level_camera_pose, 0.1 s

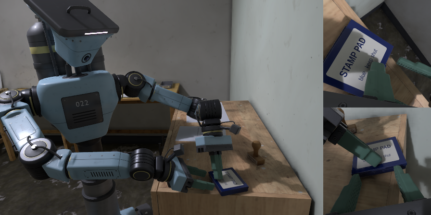R 102 448 574, 88 44 16, 18 0 -98, 55. L 142 442 584, 1 84 -54, -87 -26 -42, 0. Camera 1349, -3 33 94, 100 8 0
R525612393588544516518500402055 L535611396501584446413474458000

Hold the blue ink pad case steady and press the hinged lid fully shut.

R526612393588544516518500402073 L535613396500587450413475457000
